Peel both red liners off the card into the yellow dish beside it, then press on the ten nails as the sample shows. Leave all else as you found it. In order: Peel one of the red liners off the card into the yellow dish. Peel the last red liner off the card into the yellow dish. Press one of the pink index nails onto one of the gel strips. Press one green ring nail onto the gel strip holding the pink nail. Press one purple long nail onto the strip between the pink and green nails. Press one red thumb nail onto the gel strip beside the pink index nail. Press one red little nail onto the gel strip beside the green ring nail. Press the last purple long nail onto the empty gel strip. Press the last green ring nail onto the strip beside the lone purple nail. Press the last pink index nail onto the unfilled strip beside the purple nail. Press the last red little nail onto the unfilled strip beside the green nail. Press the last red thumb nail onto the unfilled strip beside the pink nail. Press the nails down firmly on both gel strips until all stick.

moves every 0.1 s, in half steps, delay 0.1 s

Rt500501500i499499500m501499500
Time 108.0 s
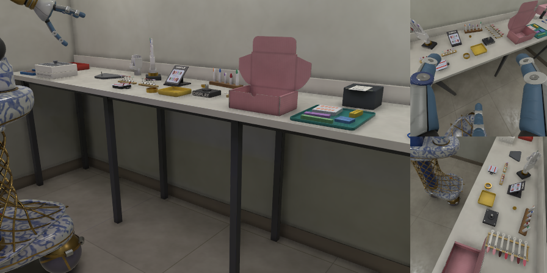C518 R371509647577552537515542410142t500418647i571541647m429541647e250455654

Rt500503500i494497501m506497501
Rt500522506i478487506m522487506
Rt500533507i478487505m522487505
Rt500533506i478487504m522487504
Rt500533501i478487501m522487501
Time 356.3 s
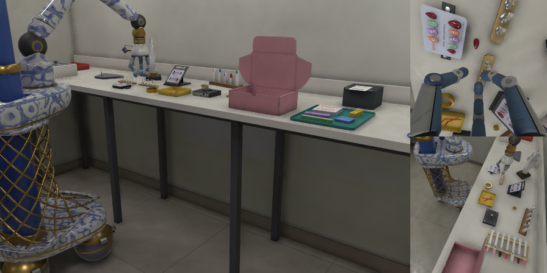C518 R415572744500600501576500565023t500470647i512506647m487508646e359466704

R466500505500466500500
R468500506501468503500
R469502511501472503500
R472504515500476500500
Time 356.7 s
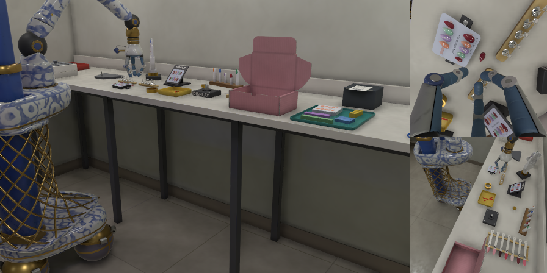C518 R408573746499600501558500581023t500470647i512506647m487508646e356463702

R479504514500482500500
R486502509500488500500
R493502505500494500500
R495500504
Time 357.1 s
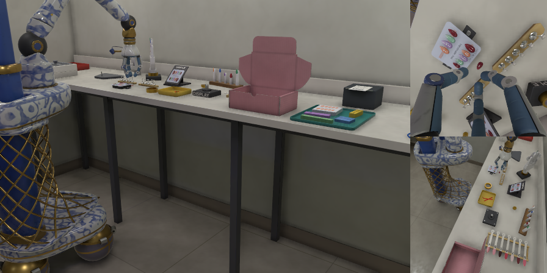C518 R404573748500600501548499588023t500470647i512506647m487508646e355463703

hold
hold
hold
R500498500500498500500
hold
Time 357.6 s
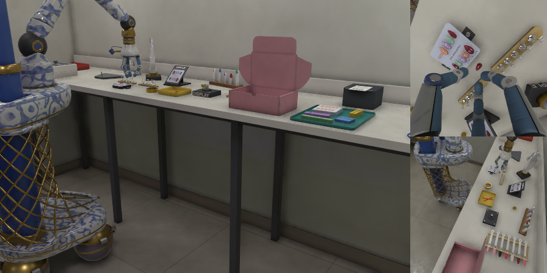C518 R404573749500600501548499588023t500470647i512506647m487508646e355463703

R500498500500500500500e499508493
Re496514491
Re491518491
Re490518493
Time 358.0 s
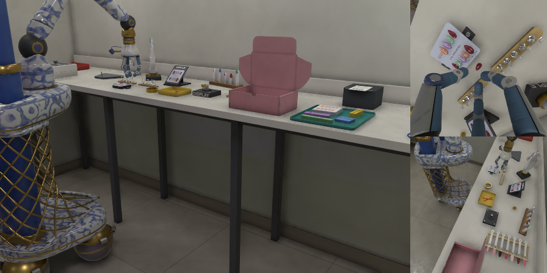C518 R404573749500600501547499588023t500470647i512506647m487508646e354465701

Re489522490
Re489526490
Re488530489
Re488532489
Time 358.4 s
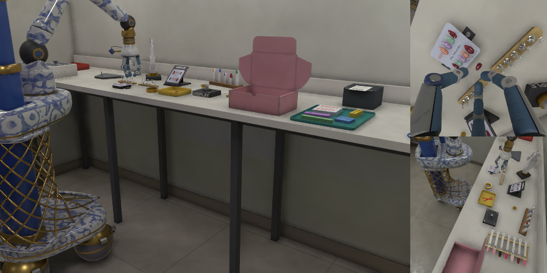C518 R404573749500600501547499588023t500470647i512506647m487508646e352470699

Re488532489
Re489532490
Re489532490
Re491534491
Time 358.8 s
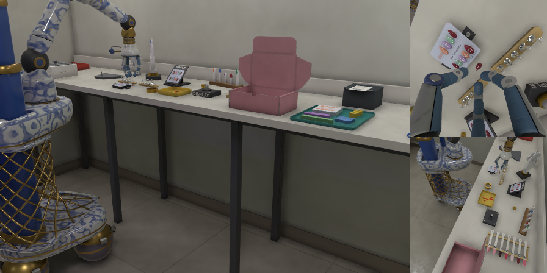C518 R404573749500600501547499588023t500470647i512506647m487508646e350477697

Re491534491
Re491534491
Re492536494
Re492534494
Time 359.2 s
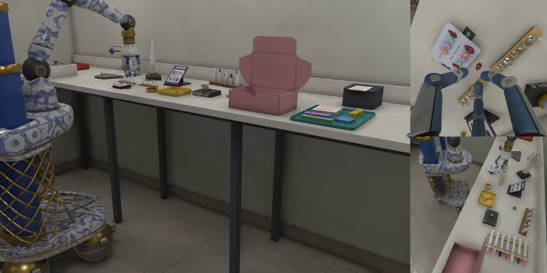C518 R404573749500600501547499588023t500470647i512506647m487508646e348484695

R500500500e494528495
R500502500e497522496
Re499518497
hold
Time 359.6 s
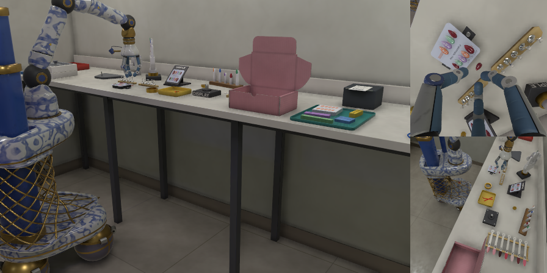C518 R404573749500600501547499588023t500470647i512506647m487508646e347489694

hold
hold
hold
hold
Rt500495500i495498500m506497500
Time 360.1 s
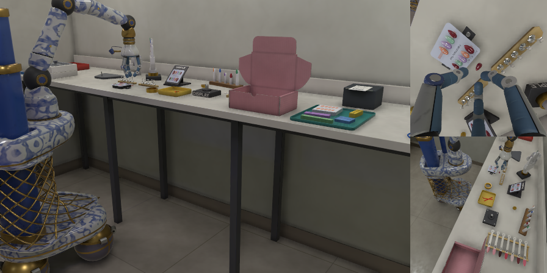C518 R404573749500600501547499588023t500470647i512506647m487508646e347490694

hold
Ri496498500m506497500
hold
hold
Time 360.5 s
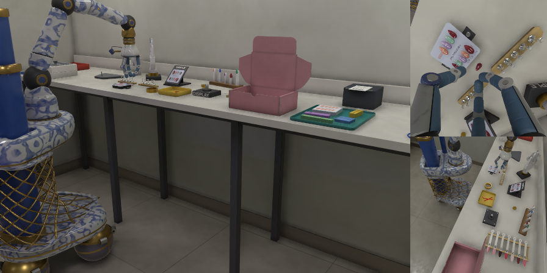C518 R404573749500600501547499588019t500465647i508504647m493505647e347490694

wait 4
R498500499502490501500
R497498501506478501500
R495498502508470502500
R495498502510466503500
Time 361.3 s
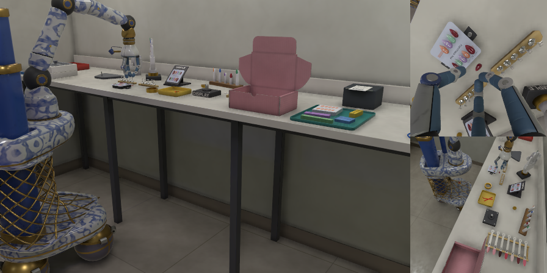C518 R403573749499600504538497593019t500465647i508504647m493505647e346489692

R495498502510466503500
R495498502510466503500
R494498503510464503500
R495498502509464505500
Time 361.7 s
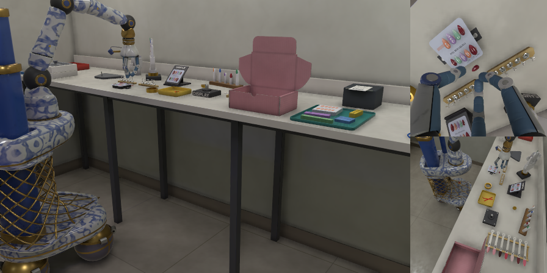C518 R402573749495599510513491599019t500465647i508504647m493505647e347489690

R495498502509466505500
R494498503510466503500
R494498503510464503500
R495498502510464503500
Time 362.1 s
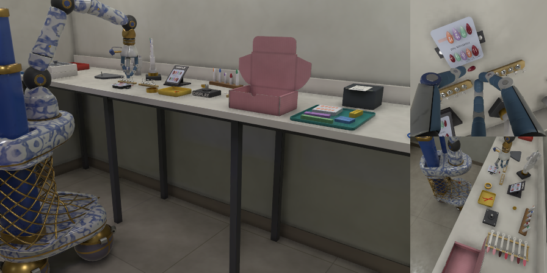C518 R401572750490598515488484598019t500465647i508504647m493505647e348489689

R496498503510466503500
R494498503510466503500
R495498502508466502500
R496498503510466503500
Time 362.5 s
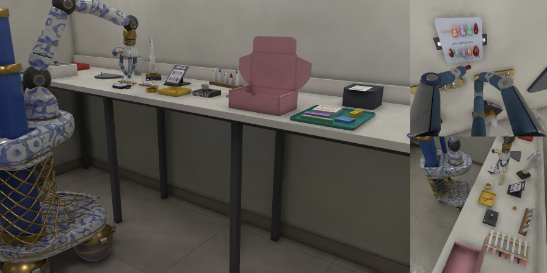C518 R399572751484597518464477590019t500465647i508504647m493505647e350489688

R496498503510466503500
R497500501510464503500
R496500503510464503500
R496500503509466505500
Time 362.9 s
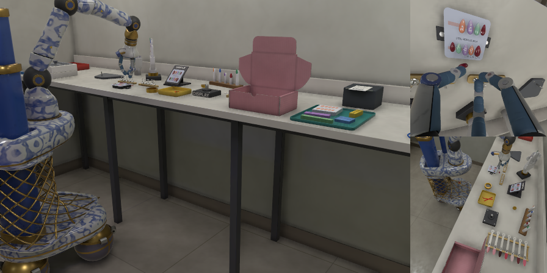C518 R399572751477595520442470576019t500465647i508504647m493505647e353491688

R497502501509466505500
R497504501510464503500
R496514503508466502500
R494524503508472502500
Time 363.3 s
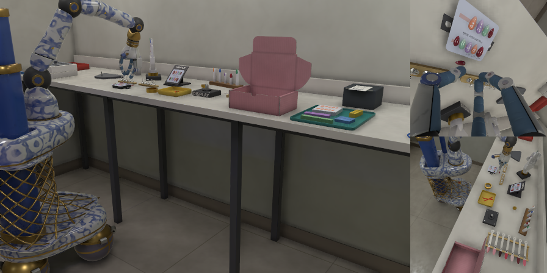C518 R398572752470593520426464557019t500465647i508504647m493505647e357493688

R496524503505480503500
R500516500504486502500
R500510500
R500504500501496498500
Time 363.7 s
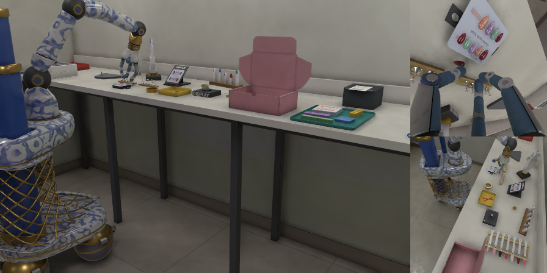C518 R397577752466592518419461545019t500465647i508504647m493505647e360494689

hold
R500500500500500500500
hold
hold
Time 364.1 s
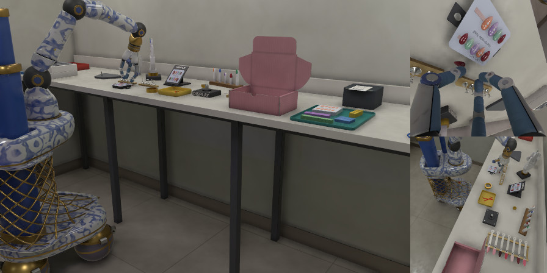C518 R397577752466592518419462544019t500465647i508504647m493505647e360494689

hold
R498506499
R497512501
R497514501498498499500
R499512502
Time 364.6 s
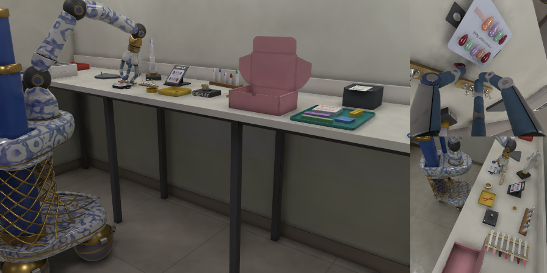C518 R397579752466593518419462544019t500465647i508504647m493505647e360495689

R499508502
R499506502
hold
R500502500t500499500
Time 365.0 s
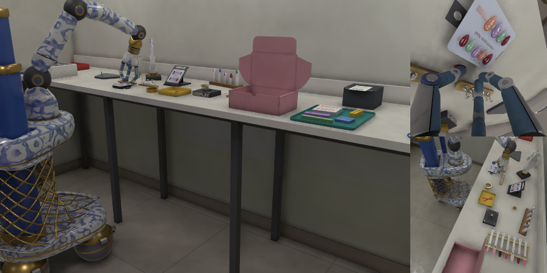C518 R396580752467593517418462544019t500465647i508504647m493505647e360495690

hold
Rt500498500
R501502498t500497500
R502502496500502500500t500497499
R505502496500504500500
R506500497500504500500t500497500
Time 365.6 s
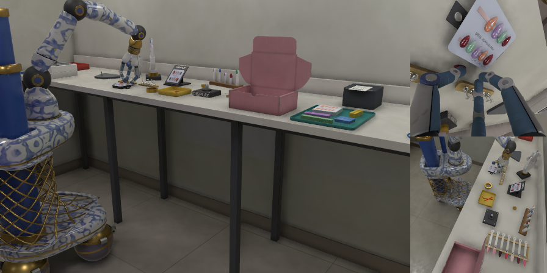C518 R397581752467593518419463545019t500465645i508504647m493505647e360495689

R509500496500504500500t500498501
R510500494500504500500t500499502
R509502496500504500500t500501503
R506502497501504503500t500502503
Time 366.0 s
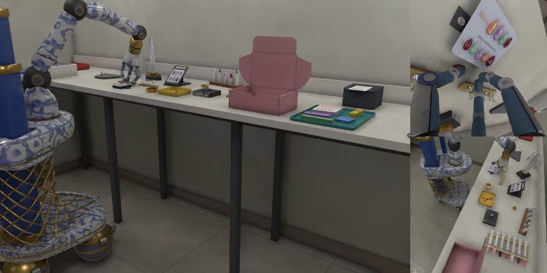C518 R399580751468593518420463547019t500465646i508504647m493505647e361495689

R504502497t500501502
R504502497500502500500t500499501
Rt500495500
R500502500500500500500t500491498
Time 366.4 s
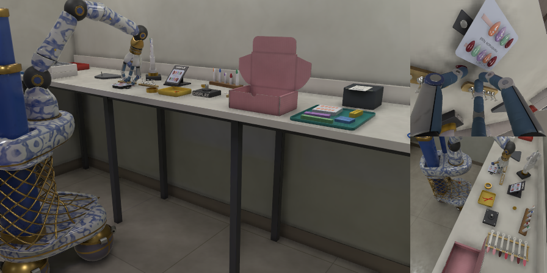C518 R400580750468593519421463548017t500468648i508504647m493505647e361495689

R500502500t500493497
Rt500493497
Rt500495498
Rt500499500
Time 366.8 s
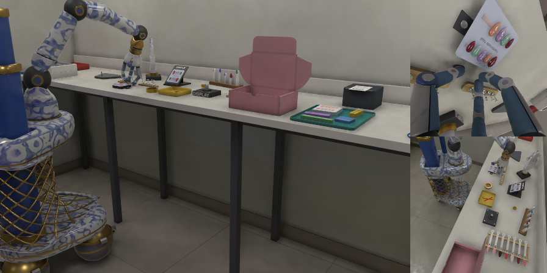C518 R400581750468593519421462548021t500461644i508504647m493505647e361495689

Rt500502502
hold
R504500497500502500500
R507500495500504500500
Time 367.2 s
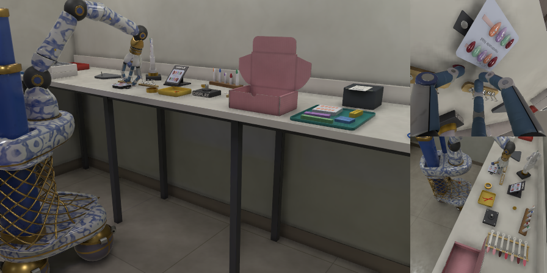C518 R400581750468593519421462548020t500464645i508504647m493505647e361495689

R514500491500508500500
R518502487500510500500
R522502484500512500500
R522500484500514500500t500499501
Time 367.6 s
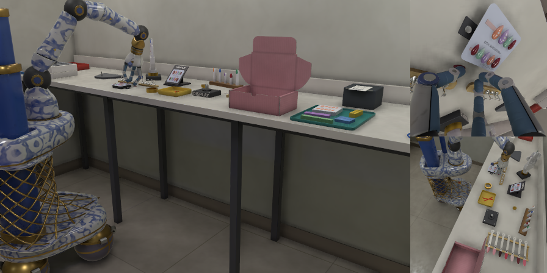C518 R403581748469593521424463553019t500465645i508504647m493505647e362495687

R524500485502514501500
R523502483502516501500
R522502484500522500500
R517502484500528500500
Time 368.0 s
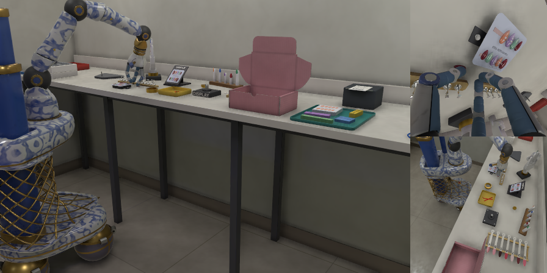C518 R408581745471593525431462561018t500466646i508504647m493505647e362495686

R516502486500532500500
R515500485500532500500
R513502484500532500500
R510502485500532500500
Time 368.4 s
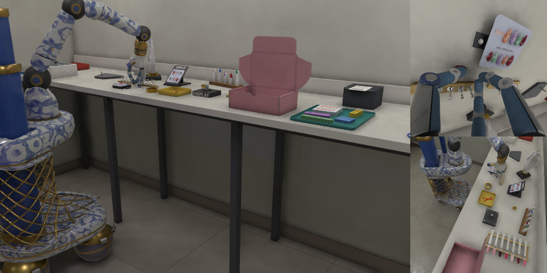C518 R411581742478593531446462575018t500466646i508504647m493505647e360493683

R508502484500534500500
R508502484500534500500
R506502485500532500500
R506502485500532500500
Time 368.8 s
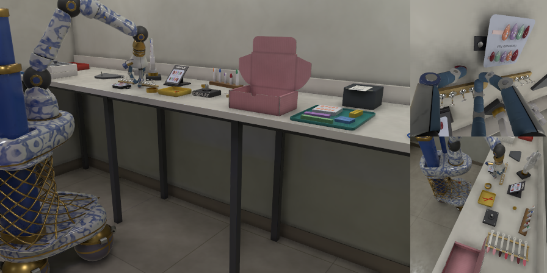C518 R414581739486593535466462586018t500466645i508504647m493505647e356490681

R506500485502532501500
R504502484502532501500
R504502484500532500500
R503502486500532500500
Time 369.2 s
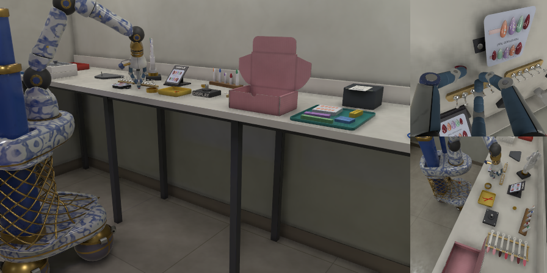C518 R415581735494592538487462592018t500466645i508504647m493505647e351488680

R503502490500526500500
R502502492500518500500
R500502496500510500500
R499502497500506500500
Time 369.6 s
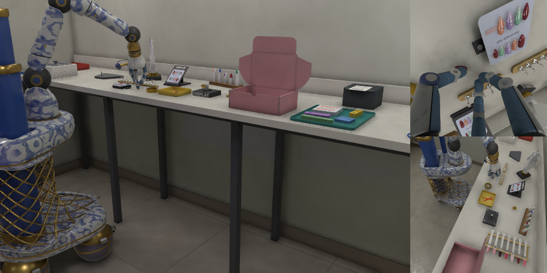C518 R416581733501593538503462592018t500466645i508504647m493505647e349487679

hold
hold
hold
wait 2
R499502497500502500500
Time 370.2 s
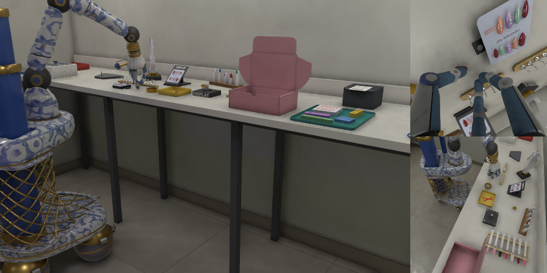C518 R416581733501593538505462592018t500466645i508504647m493505647e348487679

R498502495500508500500
R497500489500516500500
R494500486500522500500
R494500481500528500500
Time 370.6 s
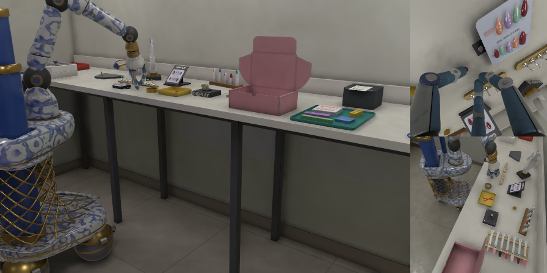C518 R416581731505593537515462591019t500465646i508504647m493505647e345486678

R494500481500530500500
R492498480500530500500
R492500480500530500500
R492500480500530500500
